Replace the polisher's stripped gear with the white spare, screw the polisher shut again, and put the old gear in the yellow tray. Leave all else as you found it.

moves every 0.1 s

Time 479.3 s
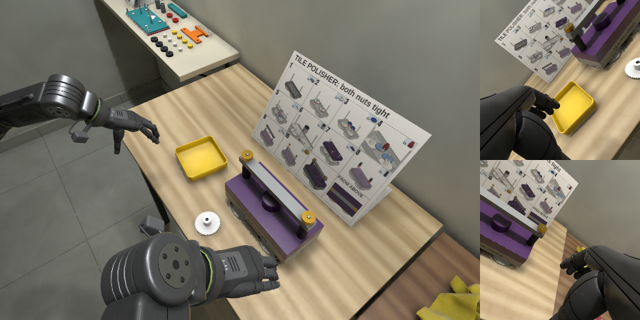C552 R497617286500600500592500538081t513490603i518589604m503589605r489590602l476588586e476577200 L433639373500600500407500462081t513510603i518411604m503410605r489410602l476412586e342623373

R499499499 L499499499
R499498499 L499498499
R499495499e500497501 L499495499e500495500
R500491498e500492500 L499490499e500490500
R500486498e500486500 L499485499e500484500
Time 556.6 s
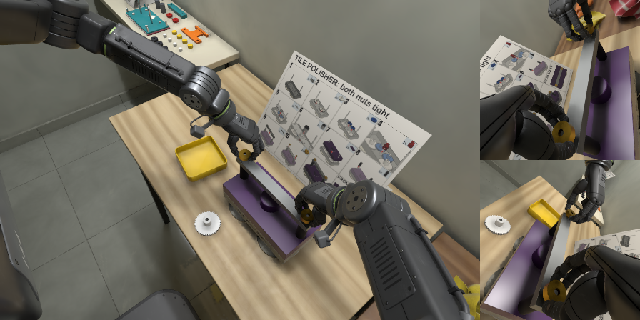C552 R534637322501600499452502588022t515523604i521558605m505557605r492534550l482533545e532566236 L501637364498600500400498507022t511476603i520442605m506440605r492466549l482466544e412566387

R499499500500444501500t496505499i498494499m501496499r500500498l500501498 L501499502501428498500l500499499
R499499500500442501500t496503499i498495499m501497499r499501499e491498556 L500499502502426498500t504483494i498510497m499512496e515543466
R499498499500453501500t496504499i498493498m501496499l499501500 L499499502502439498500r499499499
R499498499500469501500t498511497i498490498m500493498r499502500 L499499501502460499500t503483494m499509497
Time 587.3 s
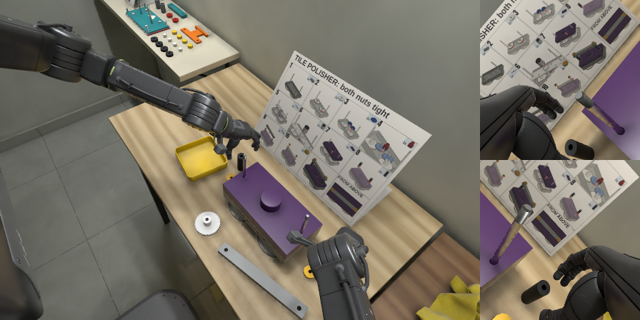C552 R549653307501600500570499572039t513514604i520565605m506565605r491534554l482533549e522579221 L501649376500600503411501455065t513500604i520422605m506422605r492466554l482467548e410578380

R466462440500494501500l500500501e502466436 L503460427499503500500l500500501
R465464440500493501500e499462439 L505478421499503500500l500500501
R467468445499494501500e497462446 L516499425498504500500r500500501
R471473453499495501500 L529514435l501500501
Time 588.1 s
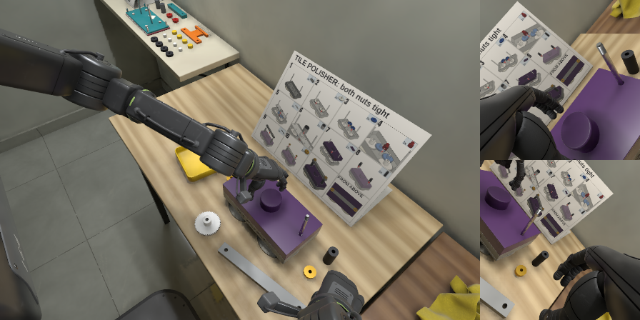C552 R534637281500600500563500578039t513514604i520565605m506565605r492534555l482533550e521562194 L515646343499600500408499461065t513500604i520422605m506422605r492466556l482467550e427586367

hold
hold
hold
hold
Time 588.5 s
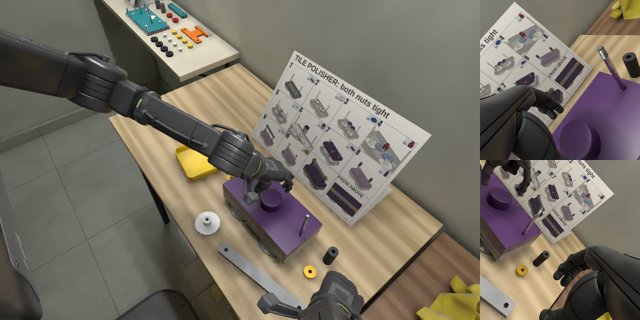C552 R533637281500600500562500578039t513514604i520565605m506565605r492534555l482533550e521562194 L517647343500600500408500461065t513500604i520422605m506422605r492466556l482467550e429586366

L499512501e502501497
L499522501499500499500e502504494
L499527501
L499524500
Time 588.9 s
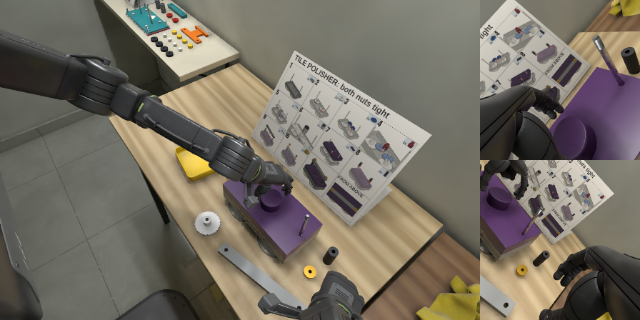C552 R534637281500600500562500578039t513514604i520565605m506565605r492534555l482533550e521562194 L518652343500600500408500461065t513500604i520422605m506422605r492466556l482467550e429586365

L498516500
hold
hold
hold
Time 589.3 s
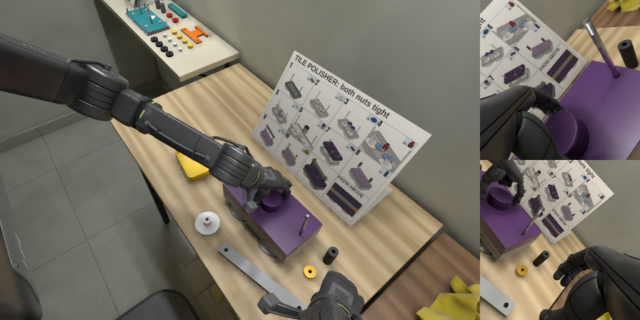C552 R533637281500600500562500578039t513514604i520565605m506565605r492534555l482533550e521562194 L518656343500600499408500461065t513500604i520422605m506422605r492466556l482467550e429588363

L499500500
hold
Lt500496500i500503500m500503500
Lt500493500i500505500m500505500
Li500505500m500505500
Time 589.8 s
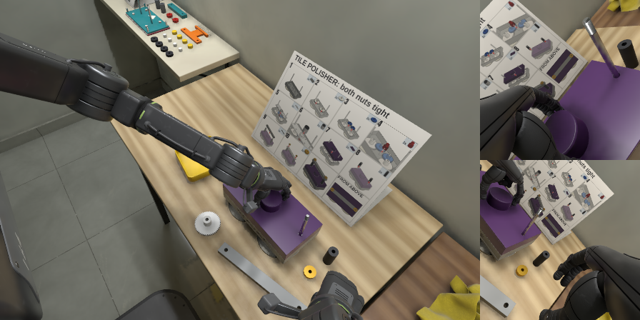C552 R534637281500600500562500578039t513514604i520565605m506565605r492534555l482533550e521562194 L518656343500600499408500461058t513495604i520425605m505425605r492466556l482467550e429588363

Lt500494500i500505500m500505500
Lt500495500i500505500m500505500
Lt500495500i500505500m500505500
Lt500495500i499500500m499500500
Lt500495500i500502500m500502500
Lt501486499i499507500m500506499r500500498l500500498
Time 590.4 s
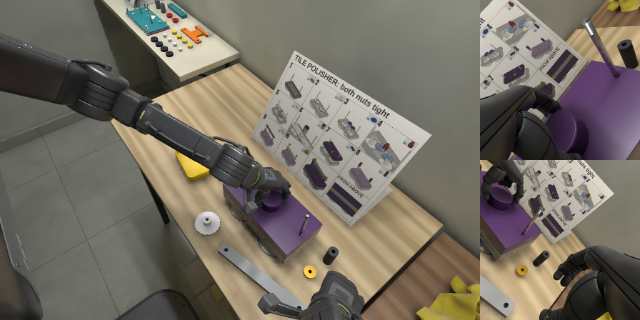C552 R534637281500600500562500578039t513514604i520565605m506565605r492534555l482533550e521562194 L518656343500600499408500461049t513490604i520428605m505428605r492466556l482467550e429588363

Lt501478497i499512499m500512498
Lt501478496i499512499r500500497
Lt501477495i499513498m500513497l501500498
L499496500t502477495r500500498
L499485501i499512499r500500498l501500498
L499471500r500500498l500500498
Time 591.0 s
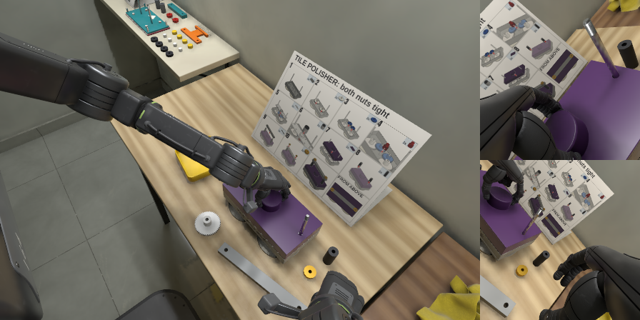C552 R534637281500600500562500578039t513514604i520565605m506565605r492534555l482533550e521562194 L518655343500600499408500461046t513489604i520430605m505430605r492467552l483467546e429588363

L499455500
L498445500r500500498l500500498e500483520
L498437500e502480521
L498435501e504478520
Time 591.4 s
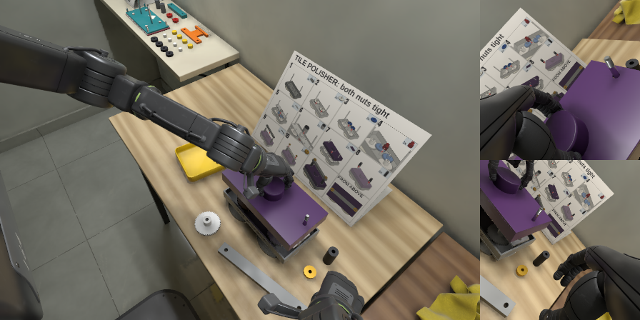C552 R534637281500600500562500578039t513514604i520565605m506565605r492534555l482533550e521562194 L518640343501600499408500461046t513489604i521430605m506430605r492467550l482467544e429583369

L498437501r500499498l500499499e505479517
L498444500e506482514
L498460501e505487510
Le504492505
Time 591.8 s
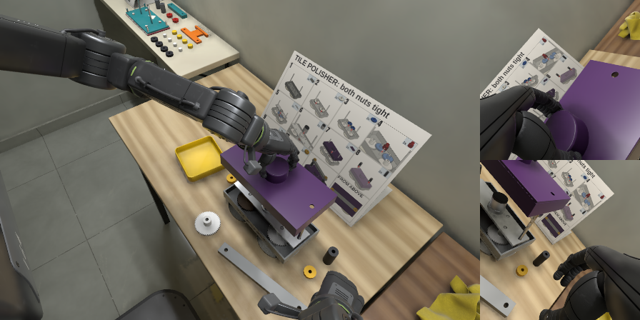C552 R534637281500600500562500578039t513514604i520565605m506565605r492534555l482533550e521562194 L518623343501600499408501461046t513489604i521430605m505430605r492466548l482466543e430578374

hold
hold
Lr500499499l500499499
hold
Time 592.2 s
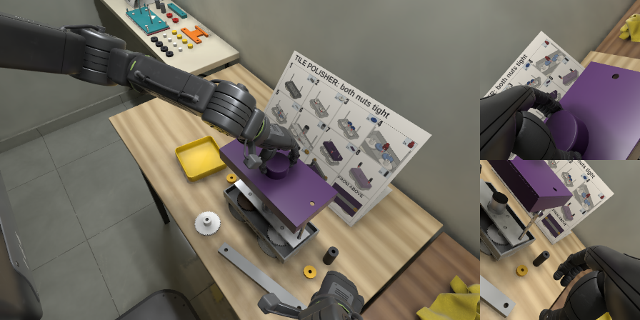C552 R534637281500600500562500578039t513514604i520565605m506565605r492534555l482533550e521561194 L517621343500600499408500461046t513489604i521430605m505430605r492466548l482466543e430577374

L497498502500499500500
L487498518500496500500
L475499537500492500500m500512498r499499500
L464499556500488500500
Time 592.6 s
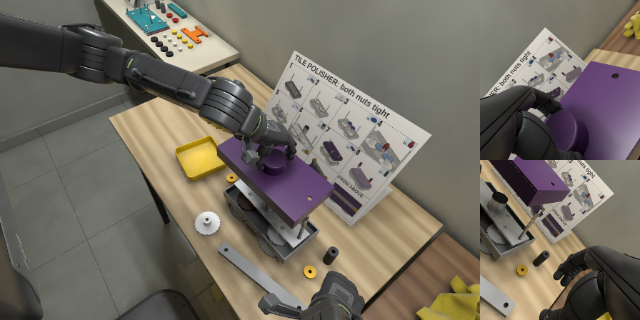C552 R534637281500600500562500578039t513514604i520565605m506565605r492534555l482533550e521562194 L515621348500600499409500458046t513489604i521430605m505430605r492465547l482465542e427576376

L457499566500485499500e451487525
L454499572500484499500e449484524
L453499573501483500500e449481522
L453499573501483500500e450480518
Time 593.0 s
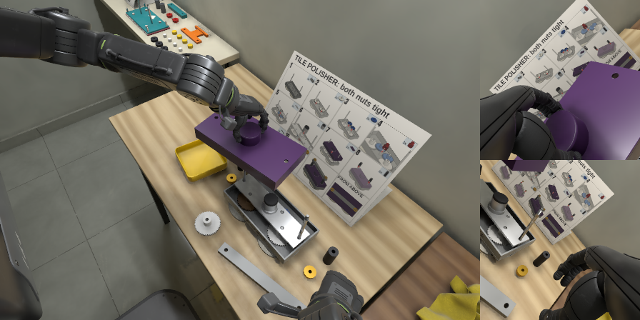C552 R533637281500600500562500578039t513514604i520565605m506565605r492534555l482533550e521562194 L502621369501600499417501444046t513489604i521430605m505429605r491464547l482465542e411572384

L453500572501483500500e453479515
L454507571500484500500e457481510
L455517569500485500500e463485506
L457529566500485500500e470492501
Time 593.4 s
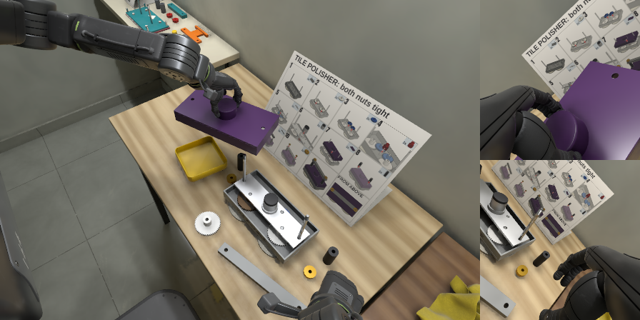C552 R533637281500600500562500578039t513514604i520565605m506565605r492534555l482533550e521562194 L488623392501600499429501430046t513489604i521430605m505429605r491464547l482465542e396566388

L460539563501486500500e478498498
L461545561501486500500e486503496
L462548559501486500500e492507495
L462549559501486500500e498510494
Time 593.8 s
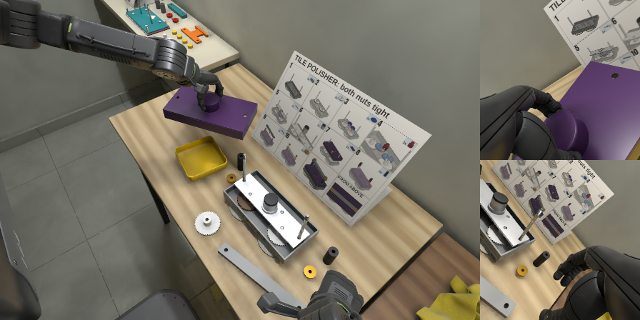C552 R533637281500600500562500578039t513514604i520565605m506565605r492534555l482533550e521561194 L477636412501600499440500420046t513489604i521430605m505429605r491464547l482465542e391566387

L461550558501487500500e504513494
L462550558501487499500
L463550555501487499500
L470548545501489500500
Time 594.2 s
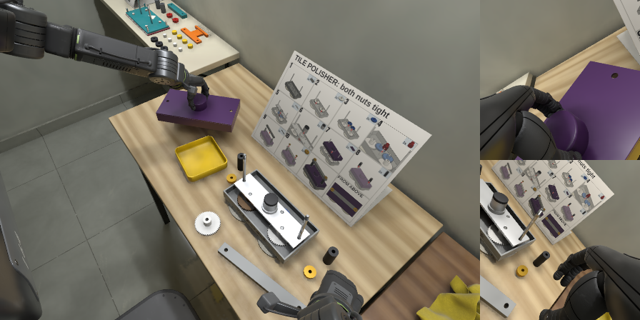C552 R533637281500600500562500578039t513514604i520565605m506565605r492534555l482533550e521562194 L465652431502600500452501412046t513489604i521430605m505429605r491464547l482465542e393570385

L478545532501492500500
L487537518
L493527508
hold
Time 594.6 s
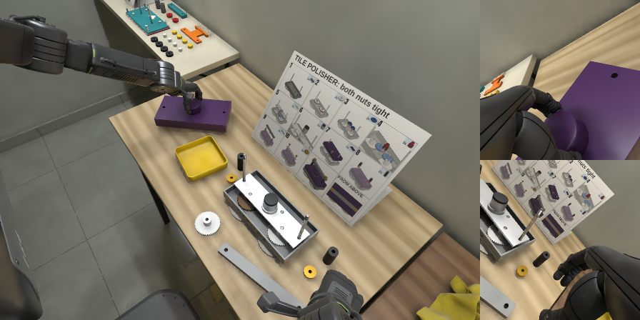C552 R533637281500600500562500578039t513514604i520565605m506565605r492534555l482533550e521562194 L460665440502600500458501409046t513489604i521430605m505429605r491464547l482465542e401577382

L499507499
hold
hold
hold
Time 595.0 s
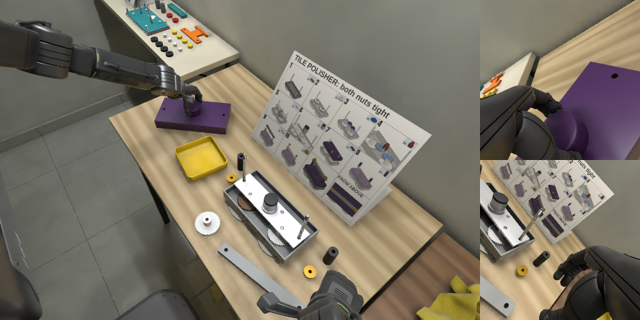C552 R533637281500600500562500578039t513514604i520565605m506565605r492534555l482533550e521562194 L459667440502600500459501409046t513488604i521430605m505429605r491464547l482465542e402578381

hold
hold
hold
L501499499
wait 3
R494495518500502500500t500497500i500503500m500503500 Lt501483497i498509499m500509498
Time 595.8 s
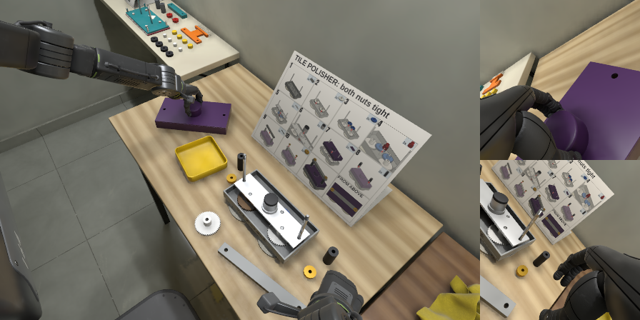C552 R533637281500600500562500578039t513514604i520565605m506565605r492534555l482533550e521562194 L460667440502600500458501409046t513488604i521430605m505429605r491464547l482465542e403578381

R489491538500504500500t500491500i500508500m500509500 Lt500494500i499503500m500503500
R484486558500506500500t500486500i500514500m500514500 Lt500501500i500499500m500499500
R481484569500508500500t500486500i500513500m500513500e507537561 Lt500501500
R479485574500508500500e505537571 Lt500501500i500498500m500498500
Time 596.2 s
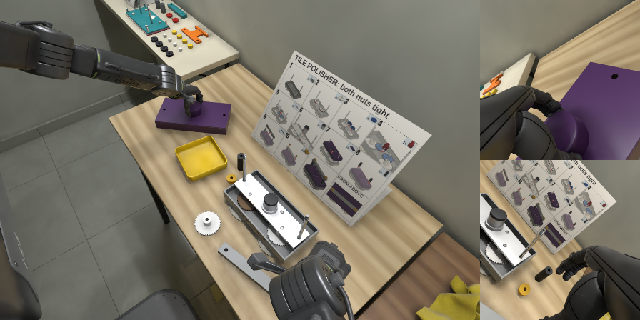C552 R530634296500600500566500575064t513501605i520578605m506578605r492534555l482533550e522570205 L460667440502600500458501409050t513491605i520429605m505428605r491464547l482465542e403578381

R477489576500509500500e500535577 L499496499t500501500i500497500m500497500
R477501575500508499500e492534579 L499481497t500506500i500494500m500494500r500501501l500500501
R478513573500508499500e484531578 L499464492500502500500t500511500i500492500m500492500r500502503l500501503
R479528568500507499500e477528575 L501456471500509500500t500509500i500495500m500495500r500501505l500502505
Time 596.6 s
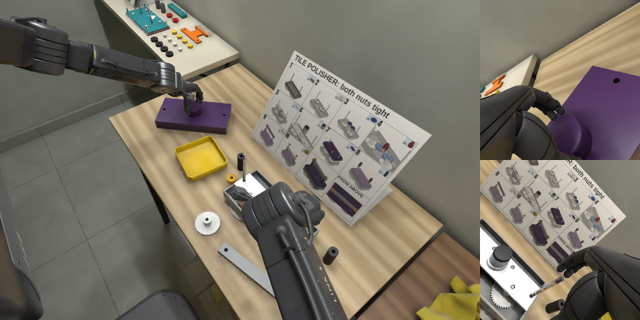C552 R524633320499600499573501568072t513497604i520581605m506581605r492534555l482533550e522581229 L460663439502600501458501409061t513497605i521423605m505422605r491465548l482465543e399576382

R480538563500507499500 L502457448500518501500t500504500m500499500l500501503
R483542555501506499500 L504463427500524501500r500500502
R486538545501505499500 L505468417499528501500t500499500r500500502l501500501e461474506
R491527529 L505471412499530501500i499500500
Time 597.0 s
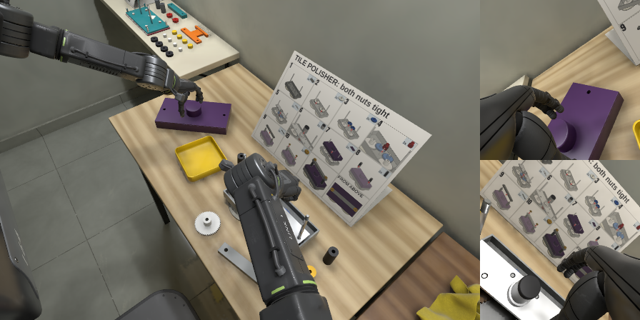C552 R518645339500600499578501563072t513497604i520581605m506581605r492534555l482533550e513588250 L461651422501600502440502420067t513501605i521421605m505421605r491466552l482467547e384568385

R495515515501502500500 L505473410499530501500l500500501
L505474409499531501500r500500502l500500501
L505474410499530501500l500500501
L505475418499528501500l500500501
